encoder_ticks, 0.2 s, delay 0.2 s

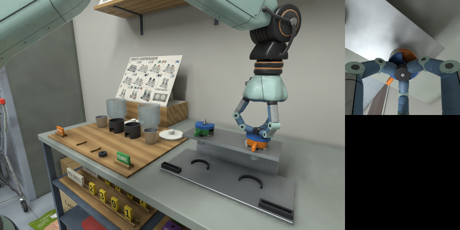R joints 38 41 63 5 69 46, 486 -382 146, 0 0 -100, 7 -100 0, 21, tips 0 -19 132, 18 6 131, -13 10 131. Torso joints 276. Base. Camera 15 -434 311, 80 54 -26, 56 -83 0
2480,2519,2769,2105,2835,2577,21,0,-19,132,18,6,131,-13,10,131,276,0,0,2048

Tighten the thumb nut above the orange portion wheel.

2479,2519,2768,2107,2833,2763,6,0,-7,124,-2,0,118,-2,-4,119,276,0,0,2048
